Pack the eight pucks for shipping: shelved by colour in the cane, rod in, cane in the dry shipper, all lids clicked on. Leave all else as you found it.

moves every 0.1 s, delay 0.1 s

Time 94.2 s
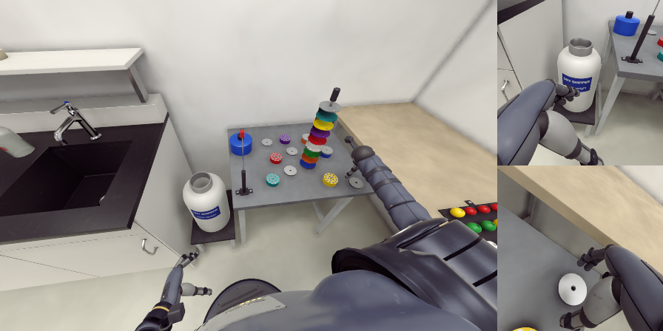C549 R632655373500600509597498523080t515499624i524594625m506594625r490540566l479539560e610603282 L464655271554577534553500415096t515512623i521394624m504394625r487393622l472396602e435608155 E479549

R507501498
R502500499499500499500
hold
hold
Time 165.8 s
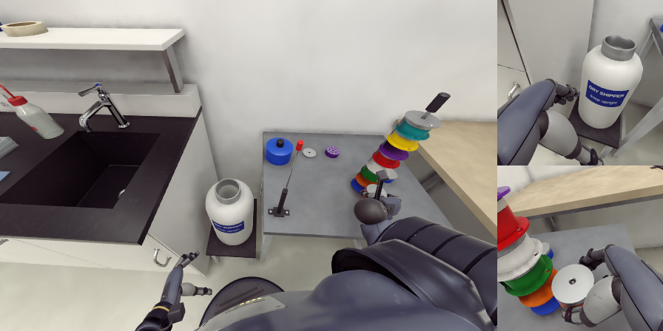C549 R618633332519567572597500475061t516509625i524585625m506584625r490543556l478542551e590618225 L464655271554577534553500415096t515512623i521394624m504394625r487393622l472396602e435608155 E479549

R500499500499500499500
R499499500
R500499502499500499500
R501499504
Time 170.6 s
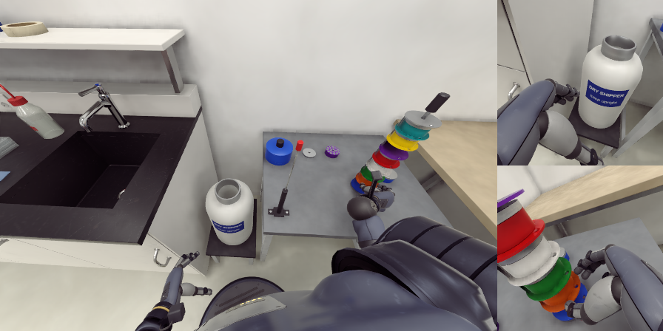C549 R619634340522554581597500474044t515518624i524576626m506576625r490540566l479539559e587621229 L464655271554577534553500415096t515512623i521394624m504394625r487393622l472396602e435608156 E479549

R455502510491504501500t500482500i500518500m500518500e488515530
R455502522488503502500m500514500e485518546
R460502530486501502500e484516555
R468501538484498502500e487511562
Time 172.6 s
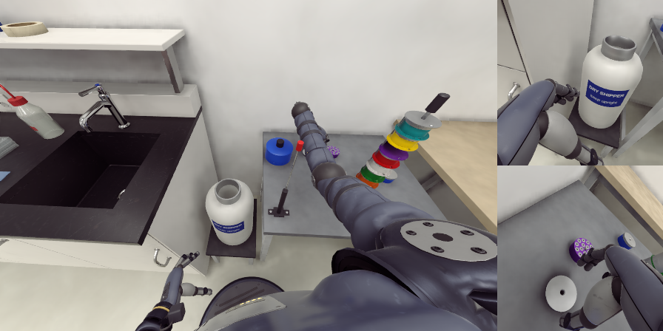C549 R579637405502600500600498506081t515499624i524595626m506594625r490540566l479539559e560597324 L464655271554577534553500415096t515512623i521394624m504394625r487393622l472396602e435608155 E479549

R500509500
R501515500
R501519500
R501519500
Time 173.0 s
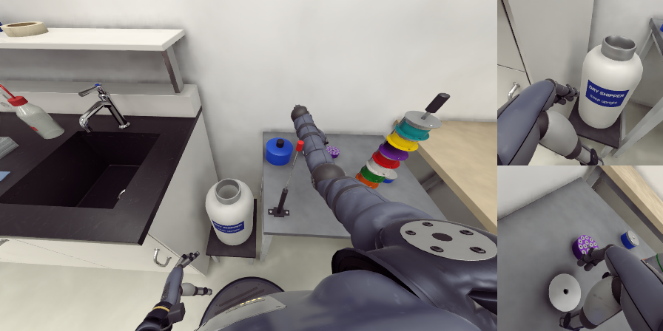C549 R579642405502600500600498506081t515499624i524595626m506594625r490540566l479539559e560597323 L464655271554577534553500415096t515512623i521394624m504394625r487393622l472396602e435608155 E479549

R500516500
R500513500
R500510500
R500508500500499499500
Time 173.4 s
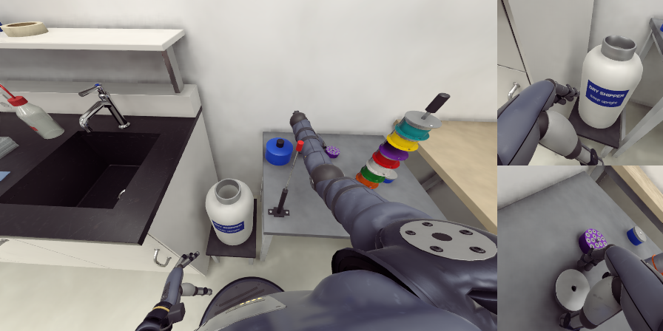C549 R579648405502600500600498506081t515499624i524595626m506594625r490540566l479539559e559598323 L464655271554577534553500415096t515512623i521394624m504394625r487393622l472396602e435608155 E479549

R500505500
R500504500500500500500
hold
hold
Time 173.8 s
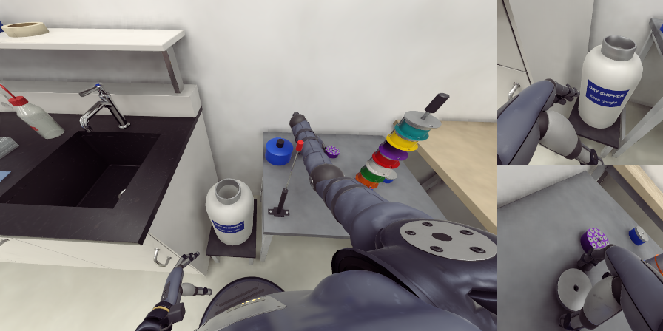C549 R579649406502600501600498506081t515499624i524595626m506594625r490540566l479539559e559598323 L464655271554577534553500415096t515512623i521394624m504394625r487393622l472396602e435608156 E479549

Rt500506500i500496500m500496500
Rt500514500i500489500m500488500
Ri500489500
R500504499t500515501i500489500m500488501
Rt501513500i500489500m500489500
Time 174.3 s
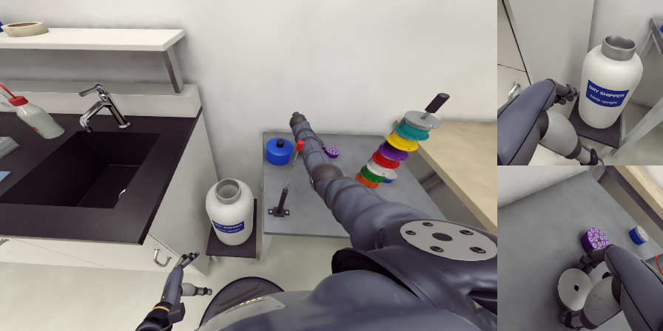C549 R579649406501600501600498506066t514505624i524585626m506585625r490540566l479539559e559598323 L464655271554577534553500415096t515512623i521394624m504394625r487393622l472396602e435608156 E479549

Rt501506501i500499500m500499500
Rt501514500i499497500m500496499r500500498l500500498
Rt501522498i499494499m500493498r500500497l501500497
R500504499t501523498i499491499m500491498
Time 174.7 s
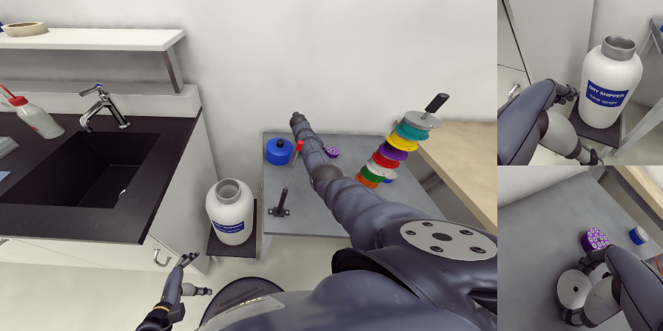C549 R579649406501600501600499506062t515506625i524583626m506583625r490540565l479539558e559598323 L464655271554577534553500415096t515512623i521394624m504394625r487393622l472396602e435608156 E479549

R501500499t502523498i499490499m500490498r500500497l501501497
R501494499r500500497
R502483500t501523498l500500498
R503474500r500500497l500500498
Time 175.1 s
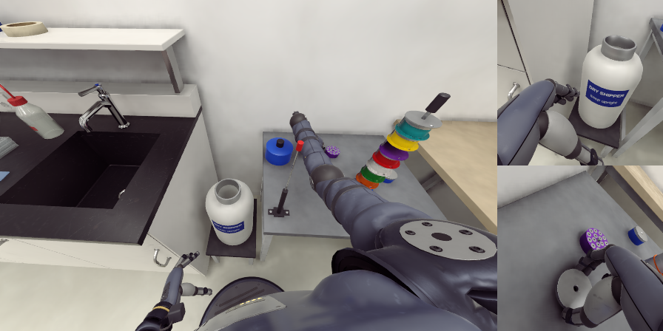C549 R579648405502600500600498506060t515508624i523583625m506583625r490540561l479540555e559598322 L464655271554577534553500415096t515512623i521394624m504394625r487393622l472396602e435608155 E479549

R511474499
R522479499r500501497l500501498
R535485500
R544490500
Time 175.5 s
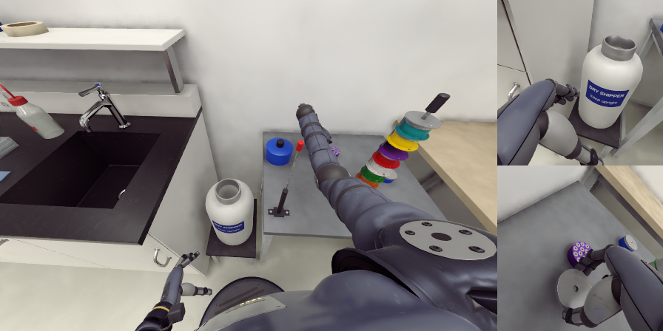C549 R586638405502600500600498506060t515508625i523583625m506583625r490541558l479540553e563597323 L464655271554577534553500415096t515512623i521394624m504394625r487393622l472396602e435608155 E479549

R547493500r499501498l500501498
R544494500
R532495500
R519497500r500502499
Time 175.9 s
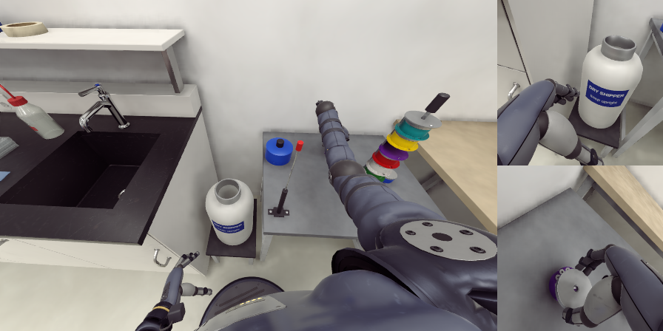C549 R605635406502600500600498506060t515508625i523583625m506583625r490542556l478542551e572594323 L464655271554577534553500415096t515512623i521394624m504394625r487393622l472396602e435608155 E479549

R509499500
hold
hold
hold
R500503499501500500500t500519498i500491499m500491498
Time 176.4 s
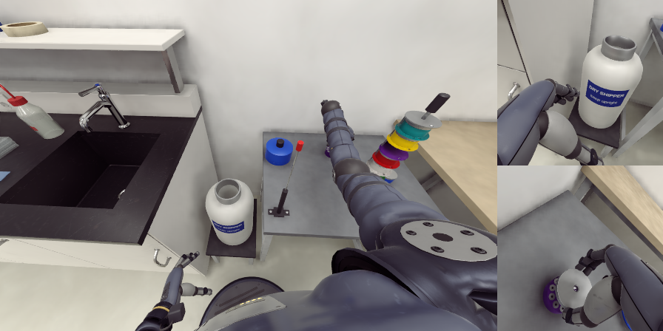C549 R609635406502600500600498506060t515508625i523583625m506583625r490543556l478542551e574592323 L464655271554577534553500415096t515512623i521394624m504394625r487393622l472396602e435608155 E479549

R500507499t500517499i500493500m500492499
R500511499t500515499m500493499
R500512500501500501500t500514499i499494500
R500511500t500513499m500493499
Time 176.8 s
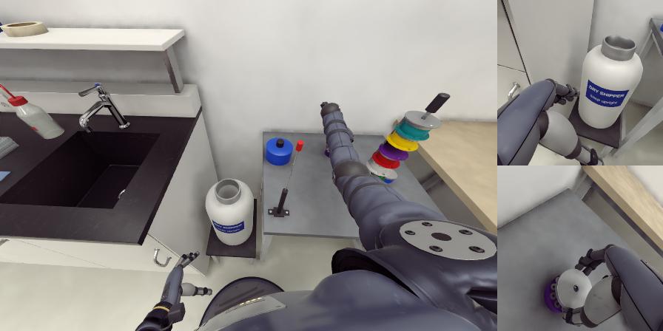C549 R609637406502600501600498506061t514508624i524583626m506583625r490543556l478542551e574593323 L464655271554577534553500415096t515512623i521394624m504394625r487393622l472396602e435608155 E479549

R500510500t501519498i499491499m500491498r500500501l500500501
R500510500t502537493i499482498m500482496r500499502l501500502
R499510500t505554482i498472494m499473491
R499511500t505556480i497471494m499472491r499500500l501500500
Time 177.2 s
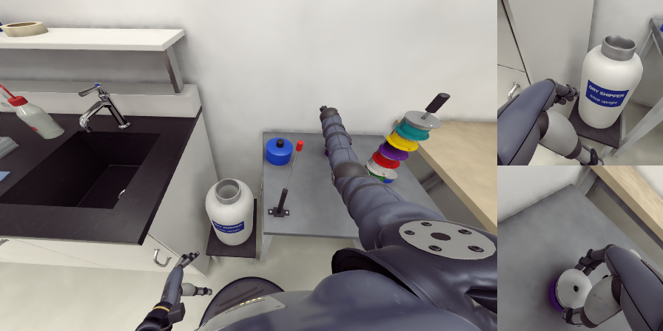C549 R609642406501600502600499506060t514508624i524583626m506583625r490543557l478542551e574594322 L464655271554577534553500415096t515512623i521394624m504394625r487393622l472396602e435608155 E479549

R500514499t507557479i497470493m499471490r500501499l500500499
R500516499
R500518499m500471491
Rr500500499
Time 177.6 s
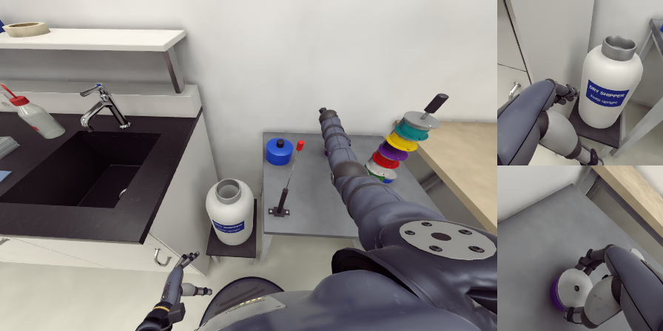C549 R609643407501600503600498506058t513509624i524582625m506582625r490543557l478542551e574594324 L464655272554577534553500415096t515512623i521394624m504394625r487393622l472396602e436608156 E479549

hold
Rt507555481i497473494m499474492
Rt507553482m499474493
Rt504541490i498480497m499481496
R500512500t501515499i499493500m500493499
R499507500t500499500i500501500m500501500
R499503500t500498500i500502500m500502500
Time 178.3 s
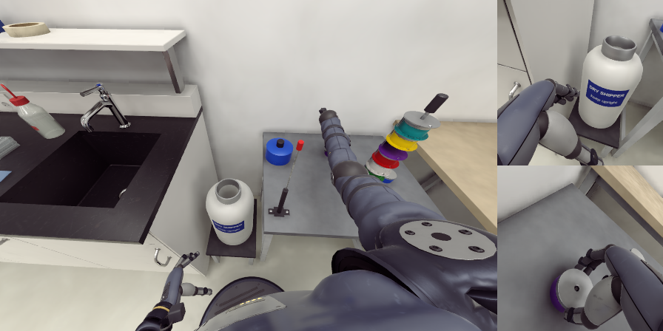C549 R609643407502600503600498506059t513508624i525582625m506582624r490543556l478542551e574594324 L464655272554577534553500415096t515512623i521394624m504394625r487393622l472396602e436608157 E479549

R499499499t500498500i500503500m500503500
R500492499t501497500i500504500m500504500
R500486499t502491500i500512500m500512501r500498504l500500503
R500483499503500500500i499512500m500512501r500499503l500499503
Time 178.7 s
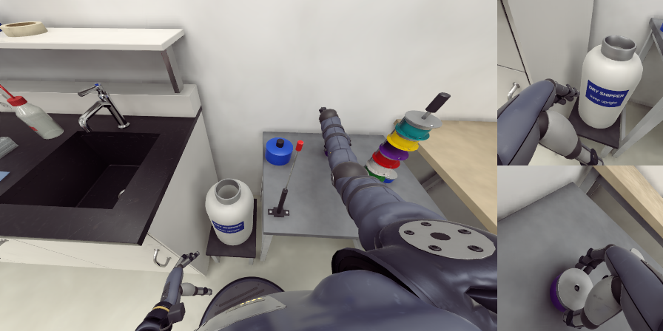C549 R609643406501600502600499506066t513505624i525586625m506586624r490543556l478542551e573594322 L464655271554577534553500415096t515512623i521394624m504394625r487393622l472396602e435608155 E479549

R500483498507500500500t501495500i499506500m500507500r500498507l501498506
R501489495514500501500t501500500i499500500m500499500
R500496493520500501500i500498500m500498500r500500504l500500503e516533466
R500501491523500501500r500500502l500500502e515535460
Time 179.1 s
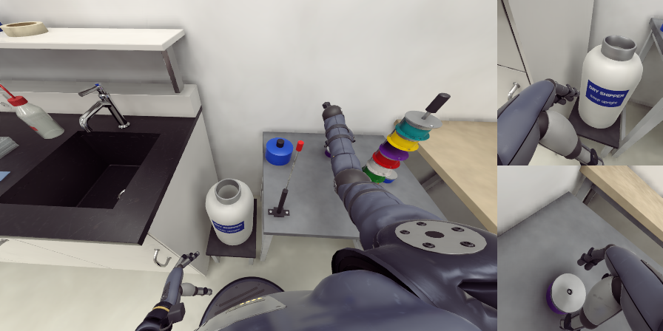C549 R609636405500599513600499506083t514497624i524595625m506596625r490541563l479540557e577600317 L464655271554577534553500415096t515512623i521394624m504394625r487393622l472396602e435608155 E479549

R501503491525500502500t500501500r500500502
R501504491526500502500
R500504491526500501500l500500501
R500504492524500501500r500500501
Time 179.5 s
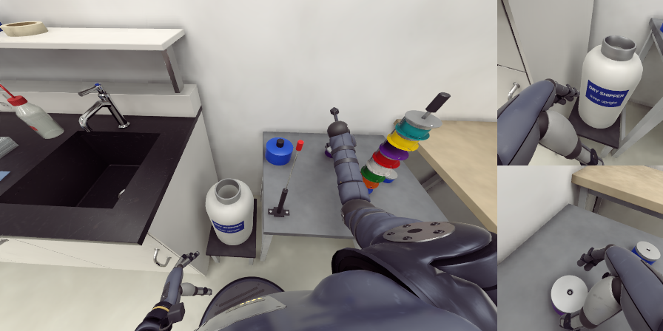C549 R609636403498588548600499506081t515499624i524594625m506595625r490541565l478540559e582614300 L464655271554577534553500415096t515512623i521394624m504394625r487393622l472396602e435608155 E479549

R500504493521500501500
R500503495515500501500
R500502497509500501500l501499500
hold
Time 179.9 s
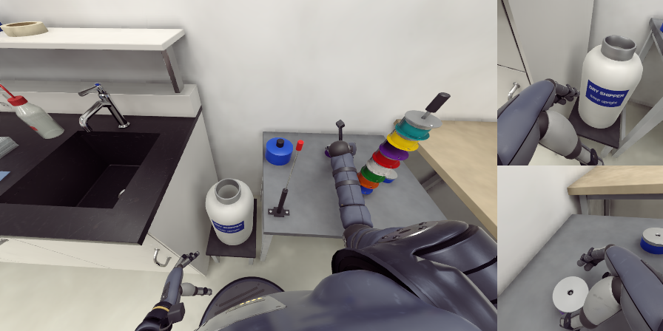C549 R609637401496570572600500506081t515499624i524594625m506595625r490541566l478540559e581622286 L464655271554577534553500415096t515512623i521394624m504394625r487393622l472396602e435608155 E479549

R500501500501500500500
hold
hold
R500505501
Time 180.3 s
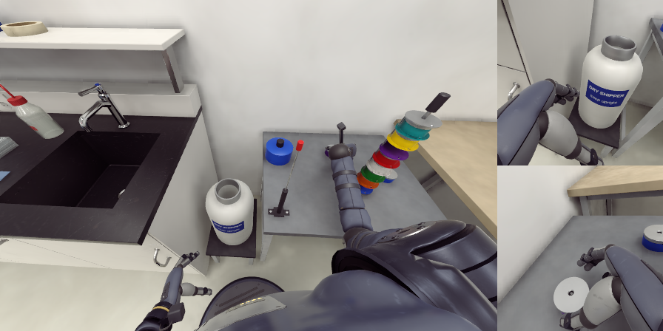C549 R609637401496567574600500506081t515499624i524594625m506595625r490541566l479539559e581623284 L464655271554577534553500415096t515512623i521394624m504394625r487393622l472396602e435608155 E479549

R499511503
R499516505
R499518507
R499516506
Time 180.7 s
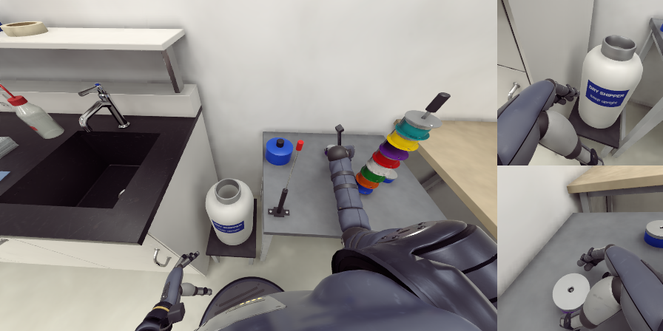C549 R609641402496567574600500506081t515499624i524594625m506595625r490541566l479539559e580623285 L464655271554577534553500415096t515512623i521394624m504394625r487393622l472396602e435608155 E479549

R499513505
R500509503
R500505502
R500502501e504498500
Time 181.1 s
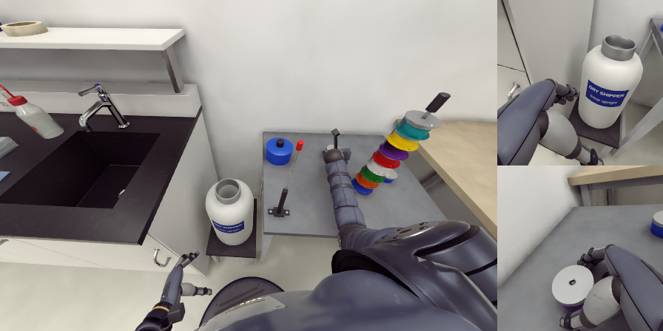C549 R608647404496567574600500506081t515499624i524594625m506595625r490541566l479539559e578623287 L464655271554577534553500415096t515512623i521394624m504394625r487393622l472396602e435608155 E479549

Re504498499
hold
Rt500506500i500496500m500496500
Rt500513500i500488500m500488500
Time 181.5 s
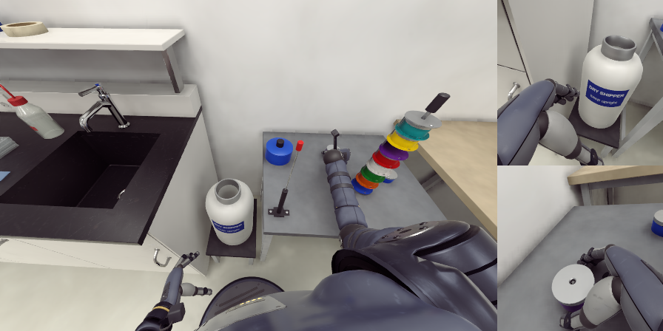C549 R608648404496567574600500506081t515499624i524594625m507595625r490541566l479539559e579622287 L464655271554577534553500415096t515512623i521394624m504394625r487393622l472396602e435608155 E479549

Rt500513500i500488500m500488500
Rt500512500i500489500m500488500
Rt500503500i500499500m500499500
Rt501513500i499496500m499496499r500500498l500501499
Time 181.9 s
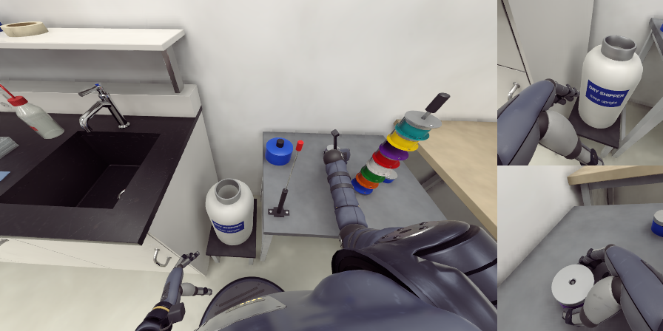C549 R609648404496567574600500506062t515508624i524584626m507585626r490541566l479539559e579622287 L464655271554577534553500415096t515512623i521394624m504394625r487393622l472396602e435608155 E479549

Rt501522498i499492499m499492498r500500497l500500497
Rt501525497i499489499m499489498
R500499500t501524497i499487499m500488498r500500497l501500497
R500494500m500487498r500500497
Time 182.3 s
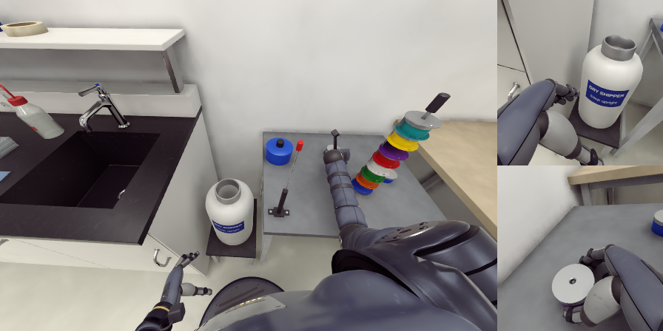C549 R608648404496567574600500506060t515510624i524585625m506585625r490540563l479539557e579622287 L464655271554577534553500415096t515512623i521394624m504394625r487393622l472396602e435608155 E479549

R500487499500499500500t502524497l501501498
R499478497501498500500m500488498r500500497l500500498
R496472493501497500500
R491471485501492500500r500500497l500500498
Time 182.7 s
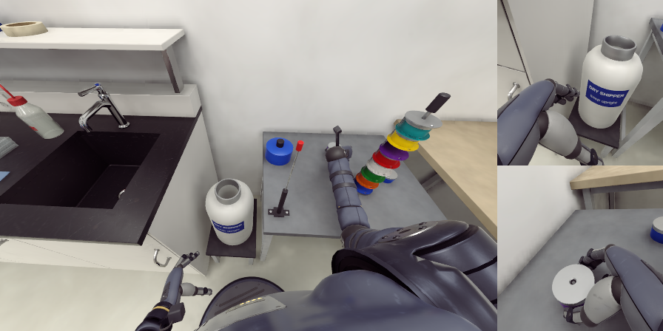C549 R608642403494567574600500508060t514510624i524585625m506585625r491540560l479539554e580622286 L464655271554577534553500415096t515512623i521394624m504394625r487393622l472396602e435608155 E479549

R485473478501488501500
R480476470501484501500e524501464
R478477466502482501500r499501498l500501499e528497459
R477478465502481501500e529493458
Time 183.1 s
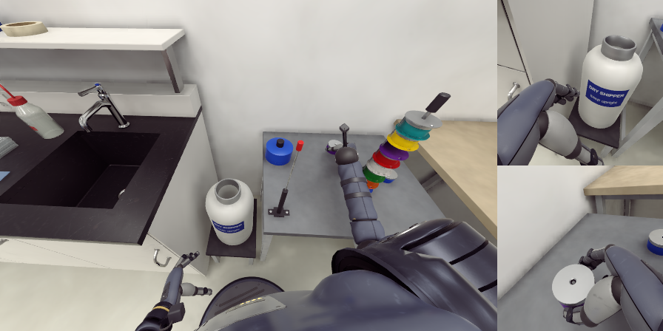C549 R601631393480566573596501526060t514510624i524585625m506585625r491540558l479540552e587623276 L464655271554577534553500415096t515512623i521394624m504394625r487393622l472396602e435608155 E479549

R476478465502480501500
R476478465502480501500
R476478465502480501500r500502499l500501499
R476478466502480502500
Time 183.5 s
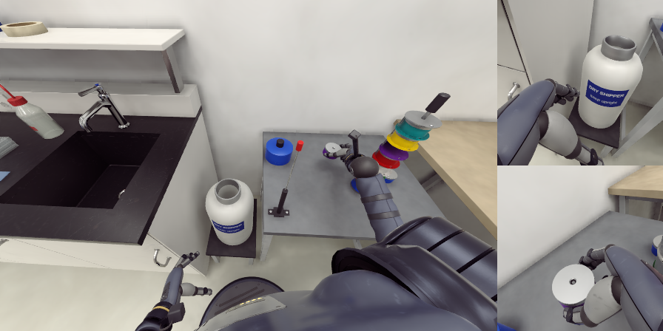C549 R590622377459563566585501553060t514510624i524585625m506585625r490541556l478541552e599619259 L464655271554577534553500415096t515512623i521394624m504394625r487393622l472396602e435608155 E479549

R476478466502481502500e528475468
R476478466502481501500e527472469
R477478466502480501500
R479478467501482502500
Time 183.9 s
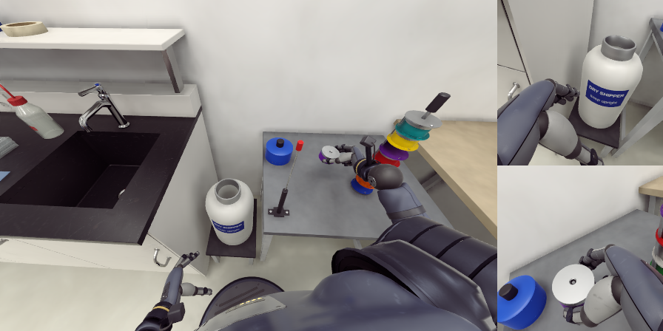C549 R579613362441561552567500575060t514510624i524585625m506585625r490543556l478542551e610609245 L464655271554577534553500415096t515512623i521394624m504394625r487393622l472396602e435608155 E479549

R483479468501484501500
R492481470501489501500
R503483472
R516485475500502500500e490497471
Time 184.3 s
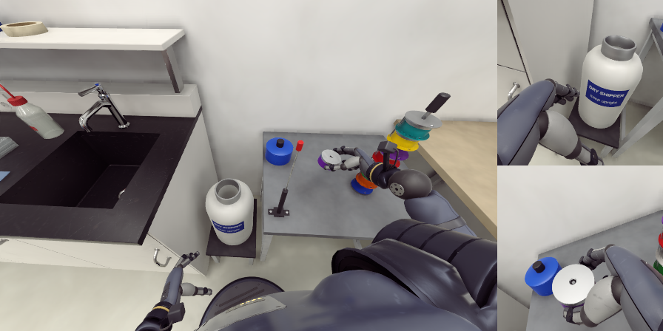C549 R573604348431560541551500586060t514510625i524585625m506585625r490543556l478542551e617598234 L464655271554577534553500415096t515512623i521394624m504394625r487393622l472396602e435608155 E479549

R527487477500507499500e477513474
R536489480499513499500e474517477
R543491481498517499500e480509479
R547492482498518499500e486501481
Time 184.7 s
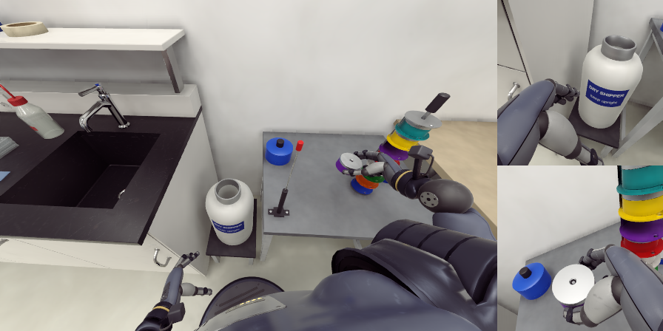C549 R586599339438561549562500578060t514510625i524585625m506585625r490543556l478542551e610600222 L464655271554577534553500415096t515512623i521394624m504394625r487393622l472396602e435608155 E479549

R548492482498519498500t504525496e488501485
R547491483498520498500e485511494
R546491483499519498500e486513499
R547491483498519499500e493506498
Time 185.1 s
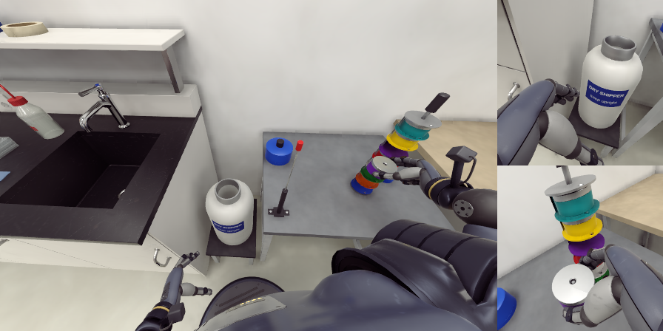C549 R607595332455564563582500558060t515510624i524585625m506585625r490543556l478542551e604602216 L464655271554577534553500415096t515512623i521394624m504394625r487393622l472396602e435608156 E479549

R547491484498519499500e499499499
R542492488499518498500e503498502
R534493493499515498500
R520495503499510499500
